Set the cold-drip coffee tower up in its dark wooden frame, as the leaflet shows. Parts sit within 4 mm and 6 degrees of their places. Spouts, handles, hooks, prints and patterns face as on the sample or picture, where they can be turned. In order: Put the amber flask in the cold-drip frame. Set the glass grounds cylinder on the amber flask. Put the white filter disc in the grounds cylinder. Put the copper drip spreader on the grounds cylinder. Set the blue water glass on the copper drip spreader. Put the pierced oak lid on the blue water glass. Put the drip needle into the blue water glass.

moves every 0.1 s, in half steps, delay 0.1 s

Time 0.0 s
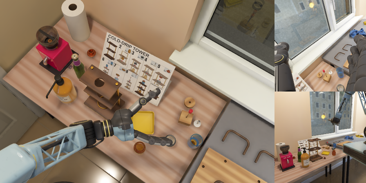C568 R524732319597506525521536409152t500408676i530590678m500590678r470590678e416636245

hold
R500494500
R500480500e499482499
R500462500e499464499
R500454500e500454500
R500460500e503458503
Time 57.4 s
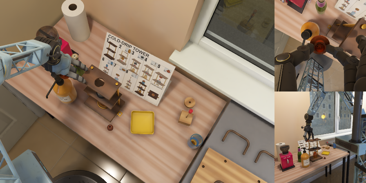C568 R420786382502599515598501482025t500474675i530595676m500522678r470595676e398635294

R499538391499538499500
R504546398497540500500
R505558405497540500500
R509572418497540500500
R513588434499538499500
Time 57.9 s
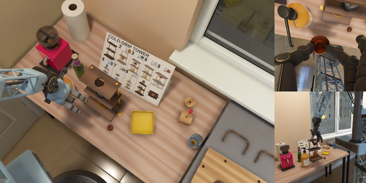C568 R420799357506599513586501449025t500474675i530595676m500522678r470595676e394634291

R517600452499534499500
R517608475499530499500
R520610492499526499500
R521612507500522500500
R521610516500518500500
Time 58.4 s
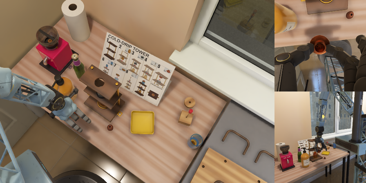C568 R425827351510599509570499429025t500474675i530595676m500522678r470595676e399649314

R521608519501518501500
R518602519501516501500
R517590517501514501500
R514576514500512500500
R511566511500510500500
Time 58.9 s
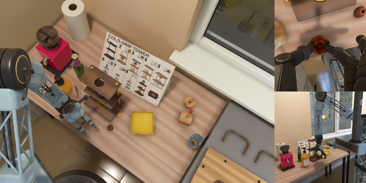C568 R430852355511599508559499420025t500474675i530595676m500522678r470595676e412670335

R508558509501508501500
R507550504
R503540500
R499530499
R500520500t500510497m500485495r500499500
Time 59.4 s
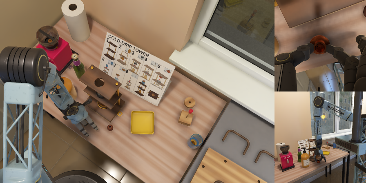C568 R431864357511599507557500418025t500474675i530595676m500522678r470595676e419681342

Rt500506499i500499500m500490497
Rt500504499i500500499m500493498
Ri500502499r500502499
Ri500503499r500503499
Rt500503499i500501500m500495499r500502499
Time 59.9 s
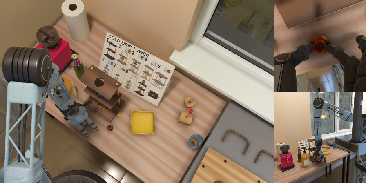C568 R431866357511599508557500418026t500473676i530595676m500523678r470595676e420683342

R500498500t500501500i500498501m500499500r500499500
Rt500499500m500501500r500498501
R500498500
Rt500499500
Rt500498500m500501500
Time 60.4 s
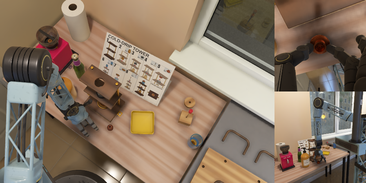C568 R431865357511599508557500418029t500472676i530594676m500525678r470595676e420682342

Rt500495500i500501499m500505500r500501499
Rt500494500i500514492m500507500r500515492
R500500500501500496500t500496500i500520489r500517491
R499500499506500492500i500519489r500517490
R497500497510500485500i500513491r500516489
R500502497516500476500i500511492r500514490
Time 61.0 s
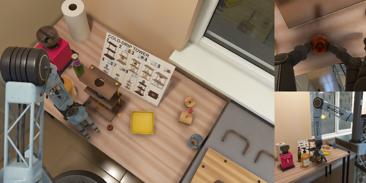C568 R431865357515598510557500418042t500466676i530613666m500531678r470611667e417683343

R497504497519500470500i500509493r500510492e425524512
R494504497521500468500i500507495r500505496
R496502496521500468500r500502498
R499502496523500466500r500504496e401550513
R499504496523500466500r500503497
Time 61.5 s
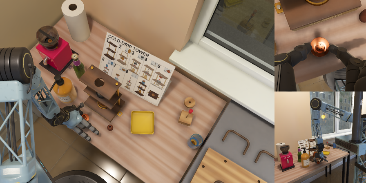C568 R431866357538589526557500418042t500466676i530625657m500531678r470622659e397691346

R497506497523500466500r500504497
R499504496523500466500t500504500m500497500r500503497
R499504496521500468500t500506500m500495500e394576498
R497504497520500472500m500495500r500501499
R499502499516500476500t500506500m500495500
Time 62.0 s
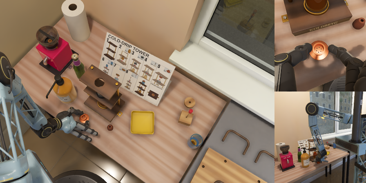C568 R431866356560569541557500418035t500470676i530625657m500528678r470625657e374708347

R501502499510502485500t500506500m500495500
Rt500506500m500495500
R500500500503500497500t500502499m500498499
R500500500t500505498i500498502m500491497r500496503
Rt500509496i500494505m500484494r500493506
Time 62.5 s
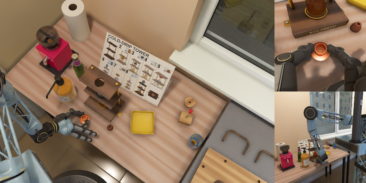C568 R431866357566560545557500418028t500474676i530625657m500525679r470625657e368713346

Rt500512496i500492507m500481494r500493506
Ri500492506m500482494r500492506
R500494500i500492506r500492506
R500480500i500492506r500492506
R503464503i500492505r500492505
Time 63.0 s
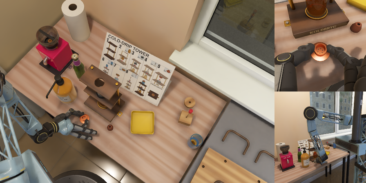C568 R430866357566560545557500418025t500475676i530614666m500524678r470614666e368712346

R506450506501500499500i500492505r500492505
R508444509501500496500i500494504r500492505
R508442511503500494500i500493504r500492505
R511438511r500492504e500446477
R514430514504500496500i500497502
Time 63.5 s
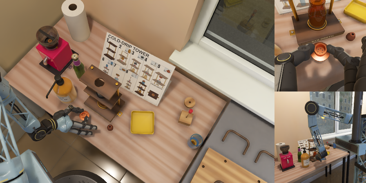C568 R432853359567558546557500418025t500475676i530603673m500524678r470602673e370698342

R515420518506500494500i500497501r500496502
R517412520506500492500r500496501
R518404524506500492500e506422458
R520402523506502492500i500497501e506422455
R518410521506502492500i500496502e507428456
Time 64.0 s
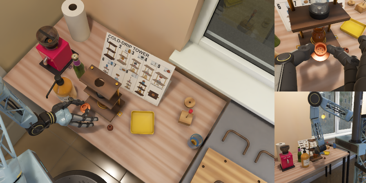C568 R436833363570553548557500418025t500475676i530599675m500524678r470594676e371683335

R514424517504500493500e510442462
R513440513503500494500e509454469
R508454511504500496500
R507472507
R503488503
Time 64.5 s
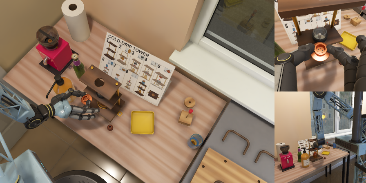C568 R440814367572548550557501418025t500475676i530595677m500524678r470594676e374667325

hold
hold
R514500509
R531500520
R542500529499500499500
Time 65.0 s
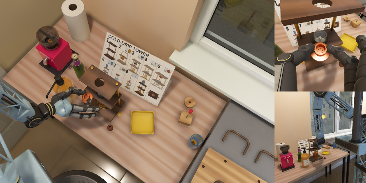C568 R443813369573547550557500418025t500475676i530595677m500524678r470594676e376667326

R545500531
R546500530
R546500530e524508513
R544502527
R535502524
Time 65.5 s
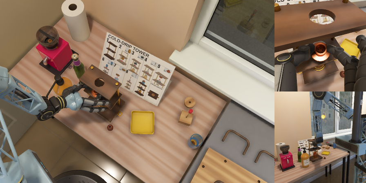C568 R453814377573547550556499417025t500475676i530595677m500524678r470594676e382668329

R525504517497500506500
R514508509494500508500
R504510501493500510500
R501510501493500513500
R501510501493500513500
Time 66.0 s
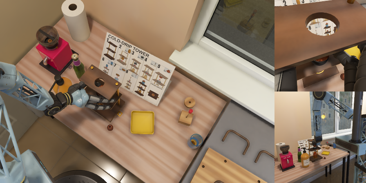C568 R458816380570554547556500417025t500475676i530595677m500524678r470594676e389667329

R504508501493500510500
hold
hold
hold
R501500499
hold
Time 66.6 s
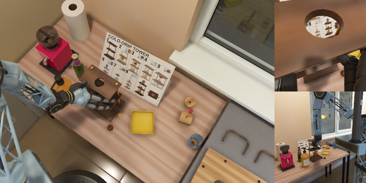C568 R458817380567558545556499417025t500475676i530595677m500524678r470594676e391665329

hold
R500498500t500506498m500491497
Rt500501500m500499500
Rt500499500m500501500
R500498500t500499500
Rt500499500m500500499
Rt500498500i500502499m500501500r500502499
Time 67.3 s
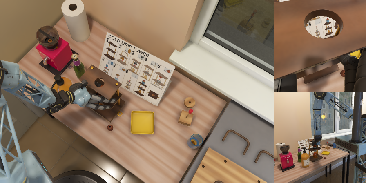C568 R458817380567558545556499417029t500473676i530595677m500526678r470594676e392665328

Rt500494500i500505497m500505500r500506498
Rt500491500i500517491m500508500r500518491
R497500497t500493500i500517490m500506500r500518490
R493500493t500496500i500516490m500503500r500516490
R480498486t500499500i500513490r500514489
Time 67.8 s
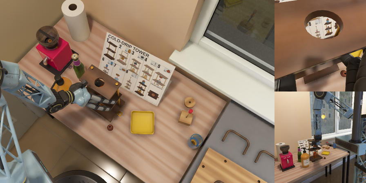C568 R458817380567558545556499417043t500466676i530610668m500533678r470611668e391665328

R469498477i500512491r500511491
R455498469r500508494e469494486
R449500463i500505496r500504497e463494486
R454498464r500502499e468492484
R469498466500504503500e479492487
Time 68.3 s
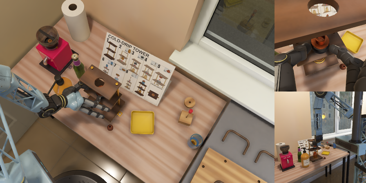C568 R448817373567558546557500418044t500465676i530624657m500533678r470624657e384663325

R488496462500512506500
R505492453499518507500t500499500m500501500
R517490444499524510500t500495500m500505500r500501499
R526488438499530510500t500492500m500508500
R533488434498534513500t500489500m500511500
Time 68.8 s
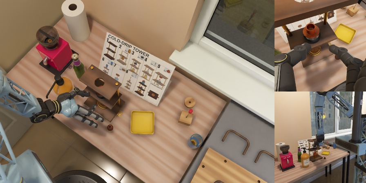C568 R447815363569562538547502412046t500464676i530625657m500534678r470623658e385659322

R537488430497536514500t500488500m500512500
R542486428497536514500t500487500m500512500
R547486428497538514500t500487500m500512500e538468473
R553486431497538514500
R561490434497538514500
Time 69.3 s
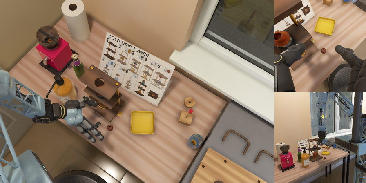C568 R458812342569571513514505401082t500447676i530625657m500552678r470623658e396649314

R577494438500536514500
R592500446500534514500
R604506454498528513500
R609510463498524513500
R611512473499520510500e576510509
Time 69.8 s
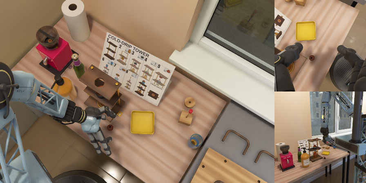C568 R476812329562578495487504401088t500443676i530625657m500555678r470623658e411646312

R612514480500518508500e573516512
R612516485500514508500e578520513
R613518489501512507500
R613518492501510507500
R612520494500510506500
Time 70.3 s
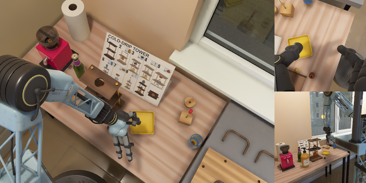C568 R508816323553583485471502404088t500443676i530625657m500555678r470623658e437652315

R612520499501508504500
R612522502501506504500
R612522505503504506500
R612522505503504506500
R612522505503504503500
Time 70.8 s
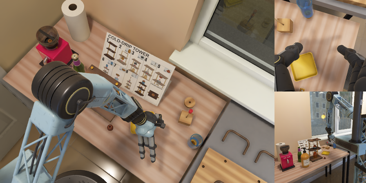C568 R537822323548586482464500407088t500443676i530625657m500555678r470623658e463660311

R610524509503502503500e588540478
R607524512503502503500e585544475
R606522511503502503500e582544472
R595520508
R578518508501500501500
